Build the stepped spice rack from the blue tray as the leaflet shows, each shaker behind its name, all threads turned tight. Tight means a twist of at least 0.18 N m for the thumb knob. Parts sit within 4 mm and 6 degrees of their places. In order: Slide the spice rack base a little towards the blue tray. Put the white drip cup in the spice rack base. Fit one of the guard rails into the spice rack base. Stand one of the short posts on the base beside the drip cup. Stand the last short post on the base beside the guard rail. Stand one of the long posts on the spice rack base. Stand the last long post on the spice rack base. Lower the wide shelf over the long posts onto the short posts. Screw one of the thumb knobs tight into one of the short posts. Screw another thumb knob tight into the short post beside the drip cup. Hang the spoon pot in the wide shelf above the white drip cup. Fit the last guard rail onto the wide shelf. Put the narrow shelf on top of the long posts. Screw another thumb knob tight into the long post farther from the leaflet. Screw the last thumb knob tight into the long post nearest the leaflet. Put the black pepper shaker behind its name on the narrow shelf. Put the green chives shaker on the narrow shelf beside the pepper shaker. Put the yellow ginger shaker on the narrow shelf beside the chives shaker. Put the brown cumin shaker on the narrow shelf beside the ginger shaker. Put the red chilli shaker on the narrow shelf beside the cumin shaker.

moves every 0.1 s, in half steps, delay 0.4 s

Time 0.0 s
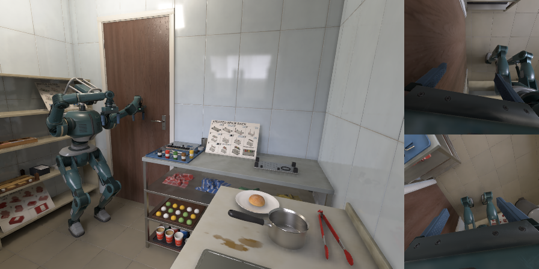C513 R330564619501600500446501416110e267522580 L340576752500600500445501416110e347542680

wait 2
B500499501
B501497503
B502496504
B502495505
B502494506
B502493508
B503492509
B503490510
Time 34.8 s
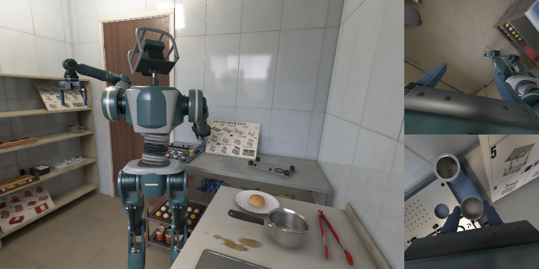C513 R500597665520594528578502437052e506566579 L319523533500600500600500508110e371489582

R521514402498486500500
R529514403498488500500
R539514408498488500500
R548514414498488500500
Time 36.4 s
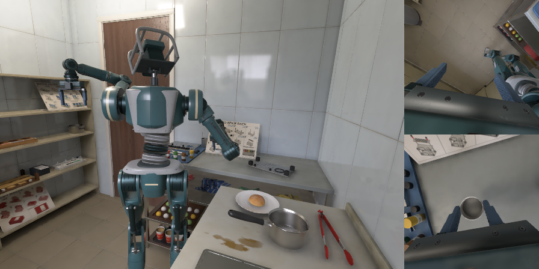C513 R539603597510594532594502466052e544578510 L319523533500600500600500508110e371489582

R591508454500492500500
R593508456500494498500
R594508458500494498500
R594508458500494500500
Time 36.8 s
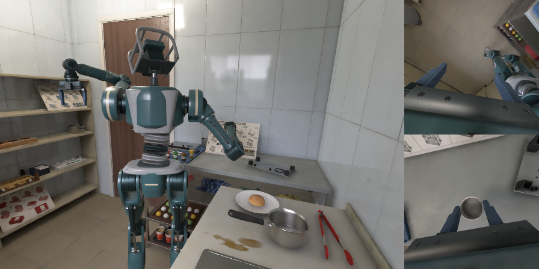C513 R558604586508594533596501473052e546572496 L319523533500600500600500508110e371489582

R594506462500494500500
R592506464500494498500
R592508464498494498500
R593510466500494500500
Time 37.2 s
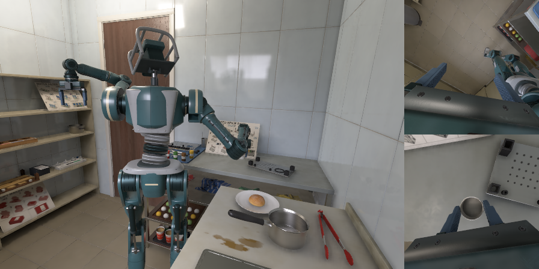C513 R581606576506594534598501478052e547568489 L319523533500600500600500508110e371489582

R595512469500494500500
R595512469500494498500
R595512469500494498500
R597514469500494498500
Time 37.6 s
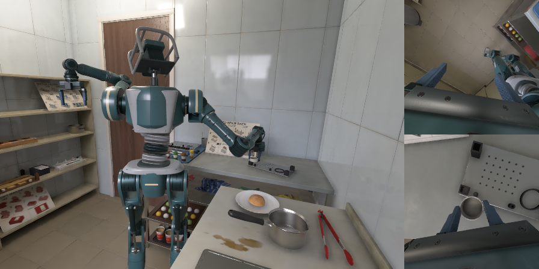C513 R598608569505594534598501483052e551564490 L319523533500600500600500508110e371489582

R593514472500494498500
R584514475
R561512482498498498500
R538508489498498498500
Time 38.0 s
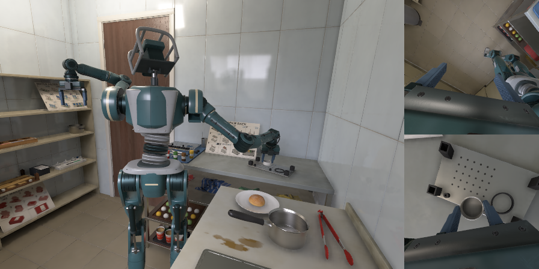C513 R619611562503594535599501487052e557559497 L319523533500600500600500508110e371489582

R519504496
R506500499
hold
hold
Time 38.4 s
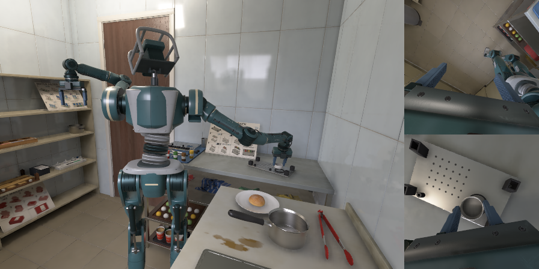C513 R632614558503594535599500490052e563554506 L319523533500600500600500508110e371489582

R500506500
R500510502500500502500
R500516502500498502500
R500520500
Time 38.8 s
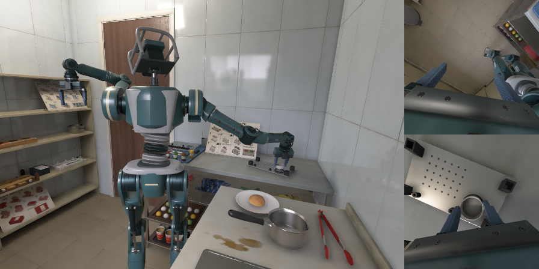C513 R633614558504594535599500490052e563554507 L319523533500600500600500508110e371489582

R500518500
R500516500
R500512500
R500508500
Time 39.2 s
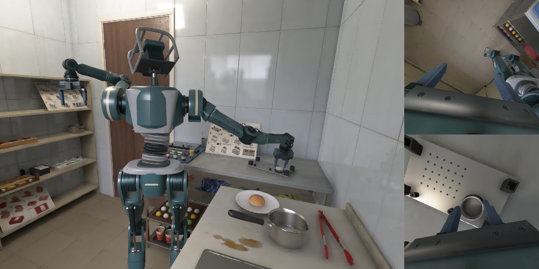C513 R633617558502594535600501491052e564554509 L319523533500600500600500508110e371489582

hold
hold
hold
R500502500500500500510
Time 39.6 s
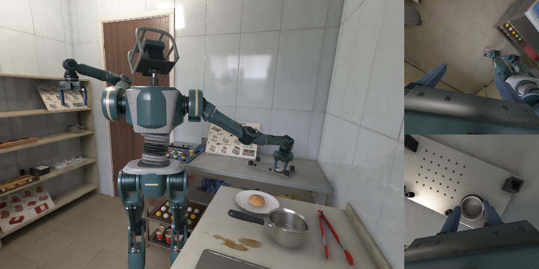C513 R633619558503594535600501491052e563555511 L319523533500600500600500508110e371489582

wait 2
R500500500
R500496498
R499488496
R493478495
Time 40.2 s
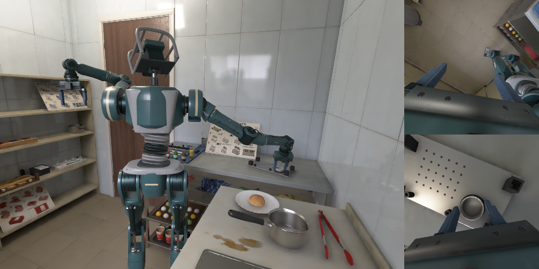C513 R633620558503594535600501491062e563555511 L319523533499600500600501508110e371489582

R482470498500496500500
R461472505498492500500
R437478518498490500500
R417486529498486500500
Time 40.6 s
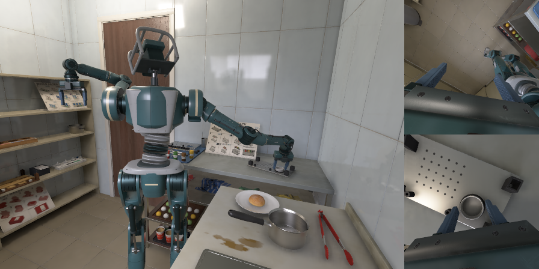C513 R633618558503594535600501491062e563555508 L319523533499600500600501508110e371489582

R407492534498484500500
R404494537498482502500
R404496537498482502500
R404496537498482500500
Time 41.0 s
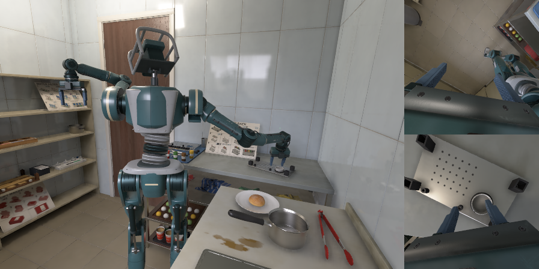C513 R623612560501594534600500497062e559558498 L319523533499600500600501508110e371489582

R402496537498482500500
R402496537498482502500
R402496537498484502500
R404496537500484502500
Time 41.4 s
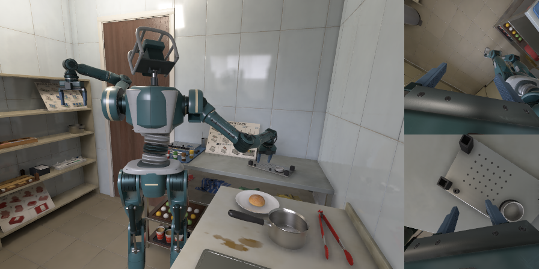C513 R602611568498595532600499509062e554562493 L319523533499600500600501508110e371489582

R404496537500482500500e501500504
R404496537500482500500e505500511
R404494537498482502500
R404494537498482502500
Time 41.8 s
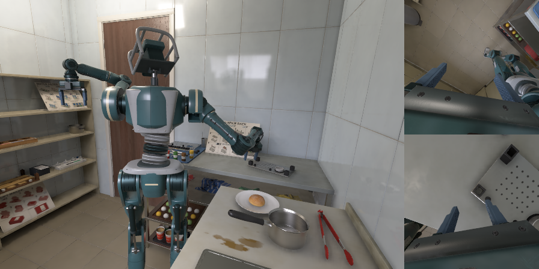C513 R579610577494595530597499523062e551564492 L319523533499600500600501508110e371489582

R404494537500482502500
R404496535500482502500
R404494535500484500500
R404494535500484500500
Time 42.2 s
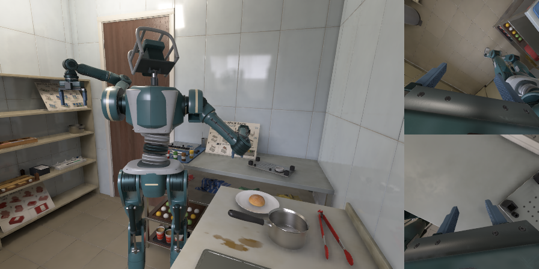C513 R558608585490596527593499536062e553565496 L319523533499600500600501508110e371489582

R404494537500482502500
R406494538500482502500
R406494536500482502500
R404496535500484502500e480526570
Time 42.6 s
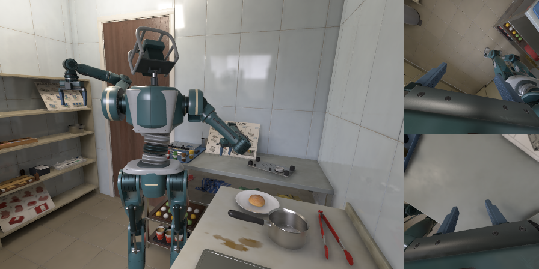C513 R540608592488596526589499546062e555566505 L319523533499600500600501508110e371489582

R404494537502484502500e470532573
R404494537502482502500e462532574
R404494537500482502500
R404494537500482502500
